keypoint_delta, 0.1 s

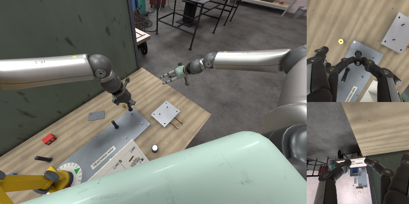R 141 562 618, -41 74 53, -81 -2 -59, 31, tips 0 -26 145, 23 102 129, 0 24 147, -23 102 129. L -149 541 361, 7 97 24, 93 2 -37, 12, tips 0 16 144, 23 -78 145, 0 -13 146, -23 -78 145. Base. Camera 703, 0 83 56, 100 0 0

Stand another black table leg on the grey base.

R499499499504501504496501498t500500500i500500500m500500500r500500500 L502516501489500505510501496t500485494i500500500m500523489r500500500 B500500500
